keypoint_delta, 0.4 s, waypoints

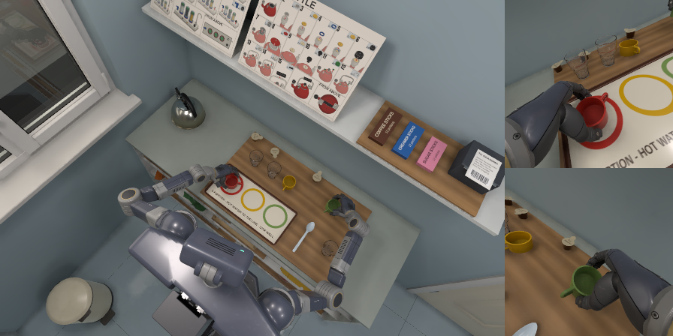R 477 1438 476, -30 93 19, 34 -8 94, 60, tips 15 8 124, 24 83 125, 6 83 125, -10 42 56, -22 41 51. L -29 1484 615, 31 94 -17, -66 8 -75, 66, tips 15 -7 125, 24 -88 126, 6 -88 126, -10 -43 56, -22 -42 51. Base. Camera 2347, 5 91 42, 100 -5 0

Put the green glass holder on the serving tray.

R391500490503499514493501486t501514499i500492499m500493499r500502499l501499501 L500470499485502483515498521t500514500i500488500m500487500r500502508l501504505 B500500500
